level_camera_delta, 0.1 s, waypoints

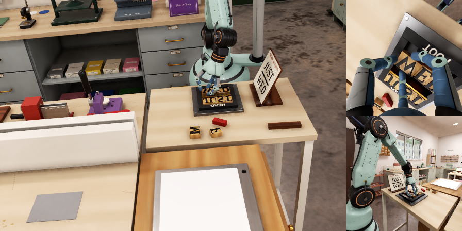R 62 860 1474, -35 94 -1, 94 35 2, 39, tips 0 -25 144, 27 9 145, -27 9 145. Base. Camera 904, -6 55 83, 100 10 0

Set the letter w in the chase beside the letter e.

R500498500500500500516t500491502i504509502m495509501 B500500500
